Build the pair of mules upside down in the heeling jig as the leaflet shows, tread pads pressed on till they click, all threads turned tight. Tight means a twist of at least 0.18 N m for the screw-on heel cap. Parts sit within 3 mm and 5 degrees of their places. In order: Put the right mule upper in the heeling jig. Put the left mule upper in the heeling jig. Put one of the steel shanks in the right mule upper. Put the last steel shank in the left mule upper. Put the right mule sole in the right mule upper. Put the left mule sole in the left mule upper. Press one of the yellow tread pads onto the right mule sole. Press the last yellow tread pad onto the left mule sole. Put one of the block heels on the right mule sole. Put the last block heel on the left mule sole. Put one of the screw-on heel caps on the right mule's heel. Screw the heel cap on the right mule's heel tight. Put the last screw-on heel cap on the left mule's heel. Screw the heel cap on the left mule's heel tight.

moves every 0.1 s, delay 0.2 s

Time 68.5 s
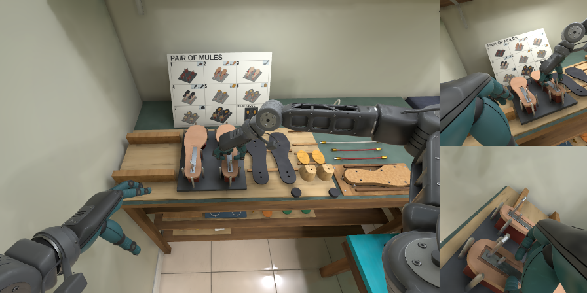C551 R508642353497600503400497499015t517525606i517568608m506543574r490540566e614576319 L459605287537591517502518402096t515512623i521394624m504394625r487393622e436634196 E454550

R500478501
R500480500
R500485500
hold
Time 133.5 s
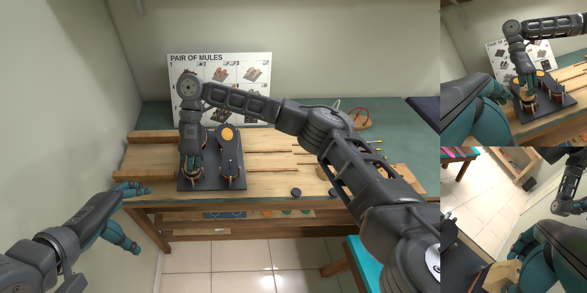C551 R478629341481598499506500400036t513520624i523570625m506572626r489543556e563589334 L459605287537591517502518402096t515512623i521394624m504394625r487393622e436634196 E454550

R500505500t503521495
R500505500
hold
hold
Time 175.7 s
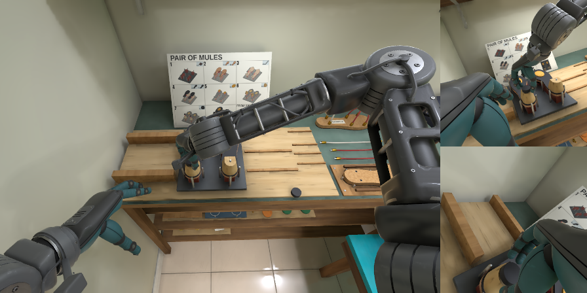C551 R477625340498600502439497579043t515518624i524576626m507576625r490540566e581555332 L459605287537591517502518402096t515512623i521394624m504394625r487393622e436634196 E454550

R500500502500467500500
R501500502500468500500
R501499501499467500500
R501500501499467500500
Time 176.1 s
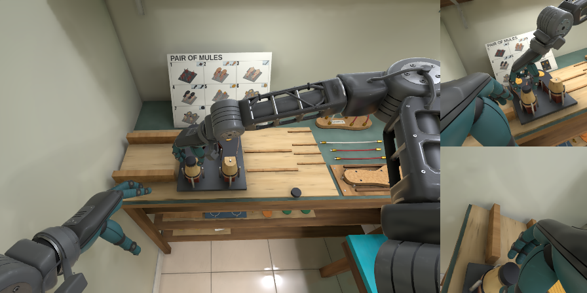C551 R477625340497600501408496539043t515518624i524576626m507576625r490540566e591559330 L459605287537591517502518402096t515512623i521394624m504394625r487393622e436634196 E454550

R500500501500467500500
R500500501500464500500
R500500501500460501500
R500500501500457501500
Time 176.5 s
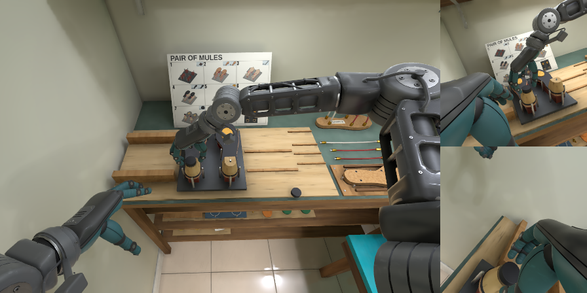C551 R478625341497600499401497487043t515518624i524576626m507576625r490540566e589562331 L459605287537591517502518402096t515512623i521394624m504394625r487393622e436634196 E454550

R499500501500451500500e459503508
R499500501500446500500
R499500501500444500500e444502504
R500501501500443499500
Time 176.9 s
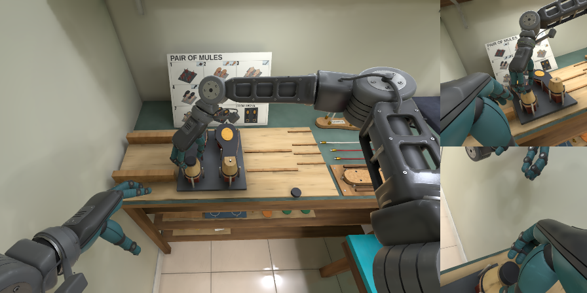C551 R478625341498600498428497431043t515518624i524576626m507576625r490540566e577565334 L459605287537591517502518402096t515512623i521394624m504394625r487393622e436634196 E454550

R499501500501443499500e440500496
R499501500501443499500
R499500501501443499500e452496489
R499501501501446499500
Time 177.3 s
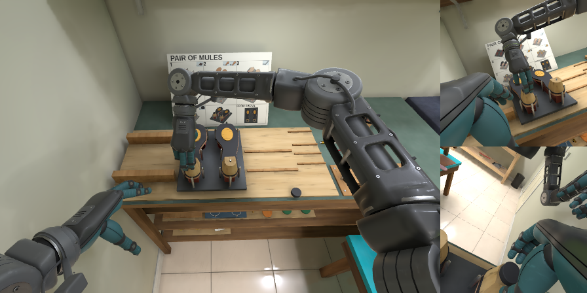C551 R478625341499600496501496400043t515518624i524576626m507576625r490540566e554566334 L459605287537591517502517402096t515512623i521394624m504394625r487393622e436634196 E454550

R499500501501464499500
R500500501502485499500
R501500502502497499500
hold
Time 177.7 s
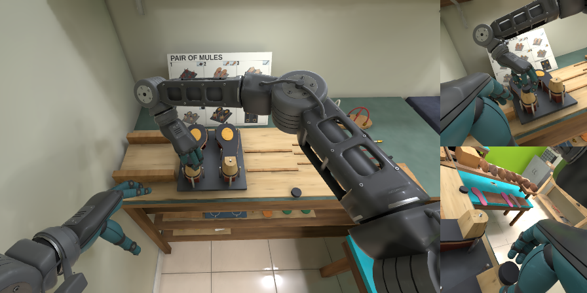C551 R477626341501600496566497425043t515518624i524576626m507576625r490540566e539565331 L459605287537591517502517402096t515512623i521394624m504394625r487393622e436634196 E454550

Rt500505500i500494500m500495500
hold
Rt500505500i500494500m500495500
Rt500504500i500494500m500495500
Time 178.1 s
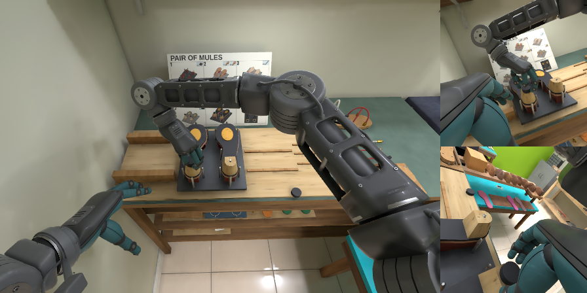C551 R477626341502600498568497427041t515519624i524575626m507575625r490540566e538565330 L459605287537591517502518402096t515512623i521394624m504394625r487393622e436634196 E454550

Rt500504500i500494500m500494500
Rt500504500i500494500m500500499
Rt500500499i500498499m500498499
Rt501506498i499496498m500496498r500500499
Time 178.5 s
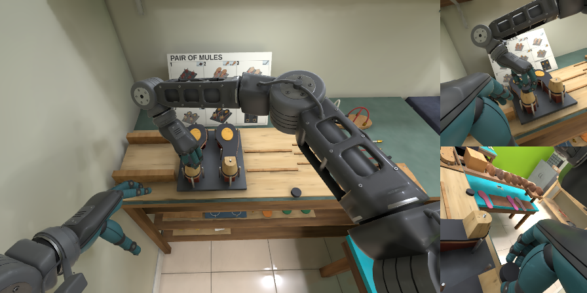C551 R477626341502600498568497427029t515524625i524567626m507569626r490540566e538565330 L459605287537591517502518402096t515512623i521394624m504394625r487393622e436634196 E454550

Rt501512497i499493498m499492498r500500497
hold
R500500500500503500500r500500497
R501500500500521500500t501512497r500500497e511501504
R501501500500542501500i498493498
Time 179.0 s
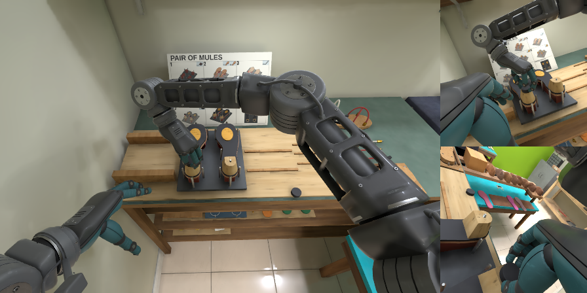C551 R477626341502600498568497427026t515526624i524566625m506568625r490540564e538565330 L459605287537591517502518402096t515512623i521394624m504394625r487393622e436634196 E454550

R502501500500553501500t502513497r500500497e541501510
R502500499499556501500t502515497i498492498m500492498r500501497
R501500499499557501500t502516496i499491497m500492497e555499507
R501500499500557501500r500501497
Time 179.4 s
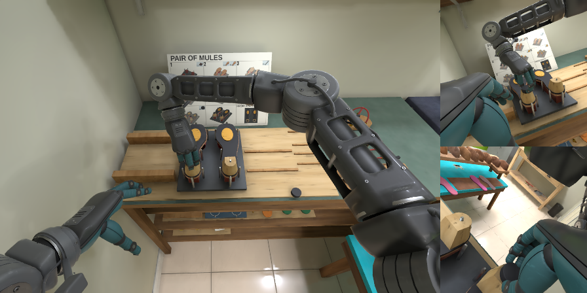C551 R478626341500600498525498403025t514526624i524565626m506568625r490540560e548566333 L459606287537591517502518402096t515512623i521394624m504394625r487393622e436634196 E454550

R501500499500557501500r500501498
R501500499499557501500e555496495
R500500499499553501500
R500500499500547501500t503516496i498492498m500491497r500501499e538491491
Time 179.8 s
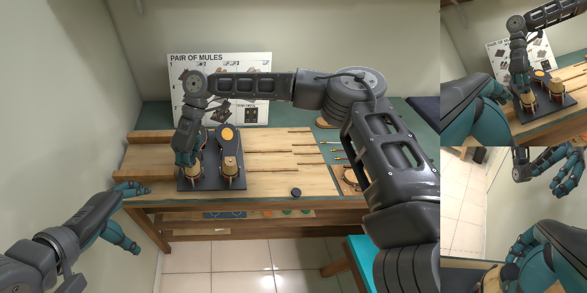C551 R478625341498600498446498416025t514526624i524565625m506568625r490542557e571565335 L459605287537591517502518402096t515512623i521394624m504394625r487393622e436634196 E454550

R500500499500543501500
R500500499500538501500
R500500499500534501500
R500500499500532500500
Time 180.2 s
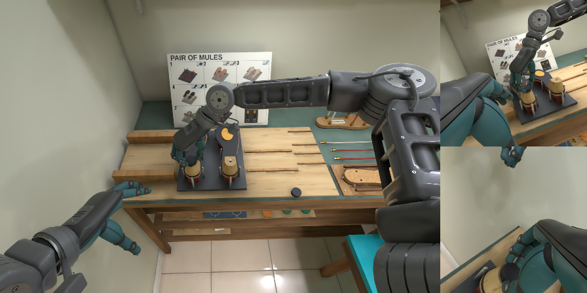C551 R478625341497600499404497472025t514526624i524565625m506568625r490543556e587562331 L459605287537591517502518402096t515512623i521394624m504394625r487393622e436634196 E454550

R500500499500532500500e504503499
R500501499500533500500e501510501
R499501499500534500500e496513503
R499500499500537500500
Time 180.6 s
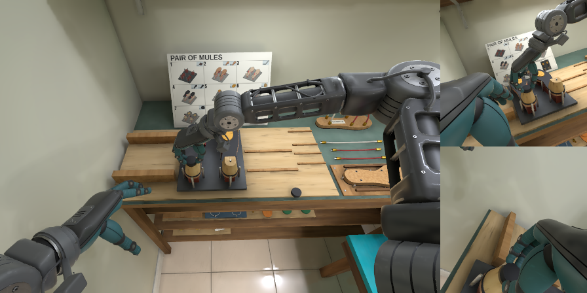C551 R478625341497600501402497519025t514526624i524565625m506568625r490543556e591560330 L459605287537591517502518402096t515512623i521394624m504394625r487393622e436634196 E454550

R499500499500542501500
R499500500500546500500
R498500500500551500500
R498501500501555499500e443490507
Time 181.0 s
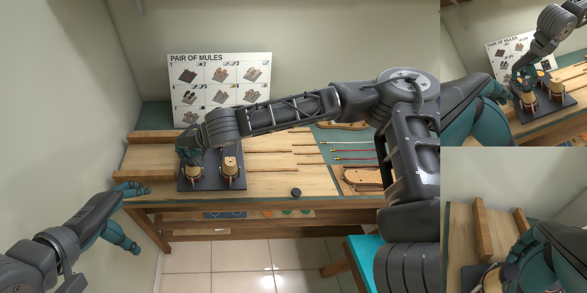C551 R477626340497600502426496567025t514526624i524565625m506568625r490543556e587564331 L459605287537591517502518402096t515512623i521394624m504394625r487393622e436634196 E454550

R499501500501557499500
R499500501500557499500
R499500500500557499500e443498496
R500501500500557499500e447487491
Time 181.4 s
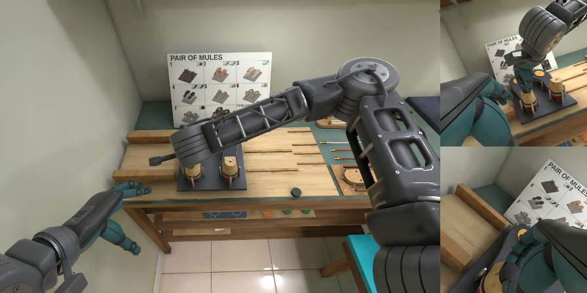C551 R477626341498600503493497600025t514526624i524565625m506568625r490543556e567561334 L459605287537591517502518402096t515512623i521394624m504394625r487393622e436634196 E454550

R500501500500557498500t504516496e449475485
R500500500499554499500e456477484
R500500500500535499500
hold
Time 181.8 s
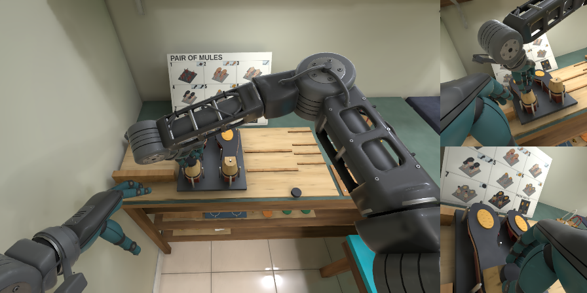C551 R477626341500600503561498579025t514526624i524565625m506568625r490543556e545556331 L459605287537591517502518402096t515512623i521394624m504394625r487393622e436634196 E454550

hold
R500500499t502514497i499492498m500494498
Rt501511497i499494498m500495498
hold
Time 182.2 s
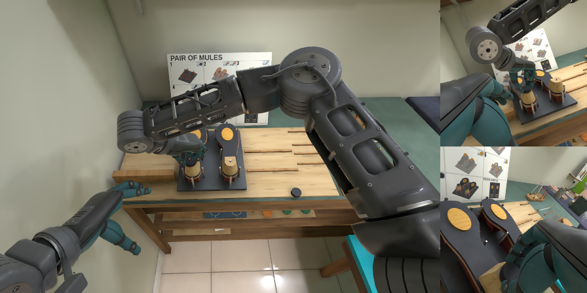C551 R477626341502600502587497549025t515526624i524565625m506567625r490543556e539553329 L459605287537591517502518402096t515512623i521394624m504394625r487393622e436634196 E454550

hold
R500501499500501500500
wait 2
Rt501509498i499494499m500495499
Rt500503500i500498500m500498500
Rt500499500i500501500m500501500
R500501499t500497500i500503500m500503500
Rt500495500i500505500m500505500
Rt500493500i499509500m500507500r500498504
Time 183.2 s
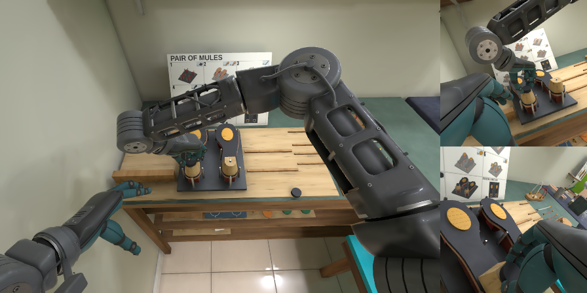C551 R477626341502600502588497548027t515525624i524567626m506569626r490543556e539553329 L459605287537591517502518402096t515512623i521394624m504394625r487393622e436634196 E454550

Rt500495500m500504499r500497506
Ri500504500m500502500r500497507
Rr500499506
Rr500500504
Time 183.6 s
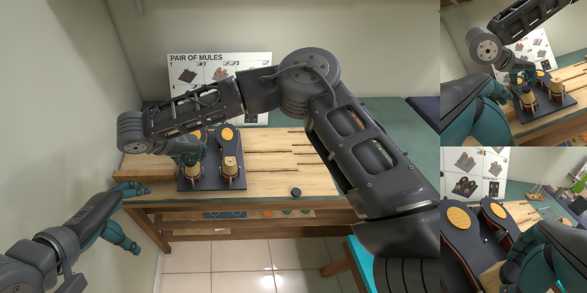C551 R477626341502600502588497548041t515519624i524575626m506575625r490541559e539554329 L459605287537591517502518402096t515512623i521394624m504394625r487393622e436634196 E454550

R500499500500496500500r500501503
R500498500500477500500e512490501
R500498500499456501500
R501499499500446500500
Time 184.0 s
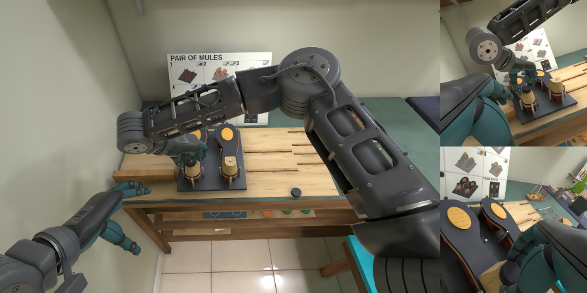C551 R477626341502600502587497548042t515518624i524576626m506575626r490540565e539553329 L459605287537591517502518402096t515512623i521394624m504394625r487393622e436634196 E454550

R501500499500444500500e543491506
R501500499500444500500
R501500498500444501500
R501500498500443501500e561518504
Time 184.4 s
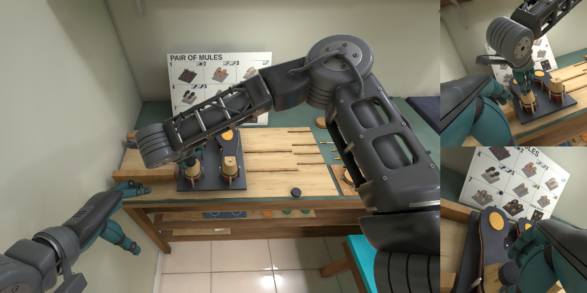C551 R477626341501600503542497591042t515518624i524576626m506575626r490540566e553549331 L459605287537591517502518402096t515512623i521394624m504394625r487393622e436634196 E454550

R502500499500444500500
R502499501500448500500
R501500501499453501500
R501500501499457501500e530510494
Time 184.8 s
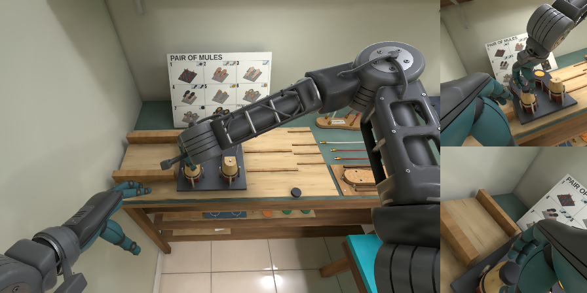C551 R477625340498600503453497588042t515518624i524576626m506575626r490540566e577554332 L459605287537591517502518402096t515512623i521394624m504394625r487393622e436634196 E454550

R501500502499462501500
R501499502499466501500
R501500502499467500500
R500500502500467500500
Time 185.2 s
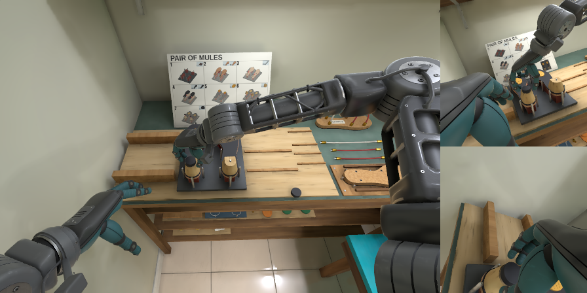C551 R477625340497600501409497542042t515518624i524576626m506575626r490540566e590558330 L459605287537591517502518402096t515512623i521394624m504394625r487393622e436634196 E454550

R500500502500467501500
R500500501500467500500
R500500501500464500500
R500500500500459500500
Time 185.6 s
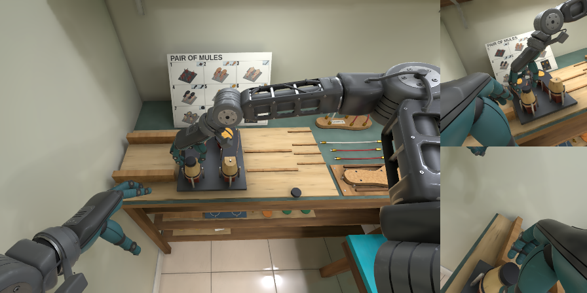C551 R478625340496600499400496496042t515518624i524576626m506575626r490540566e590561330 L459605287537591517502518402096t515512623i521394624m504394625r487393622e436634196 E454550

R500500500500455501500
R500500501500450500500e458504508
R500500501500446500500
R499500501500444500500e441501504
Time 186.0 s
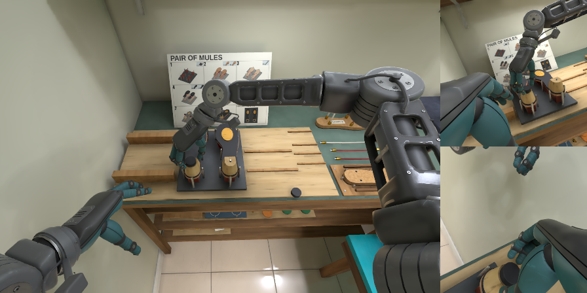C551 R478625341497600498418496442042t515518624i524576626m506575626r490540566e581565333 L459605287537591517502518402096t515512623i521394624m504394625r487393622e436634196 E454550

R499501501500443499500
R499500501501443499500e441499495
R499501501501443499500
R499501501501443499500e453497489
